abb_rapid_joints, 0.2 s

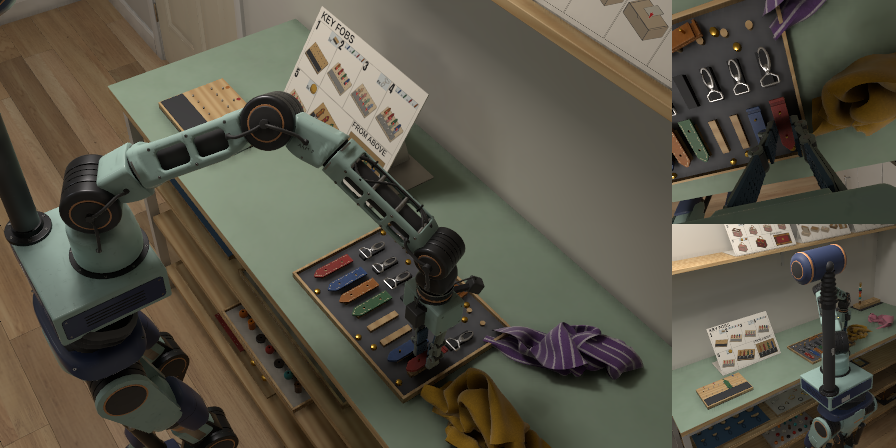R joints 27 61 -37 71 37 60 110, 450 -454 904, 0 0 -100, 3 -100 0, 23. Torso joints 405. Base. Camera -196 -1124 2211, 38 58 -72, 83 -55 0
MoveAbsJ [27.0,60.6,-37.2,70.7,37.2,60.4,110.3], vmax, fine, tool0;
g_MoveTo 23.5;
Set_torso [405.0];
Set_base [0.0,0.0,0.0];

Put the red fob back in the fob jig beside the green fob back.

MoveAbsJ [26.9,59.8,-37.5,70.5,36.7,61.5,110.5], vmax, fine, tool0;
g_MoveTo 18.7;
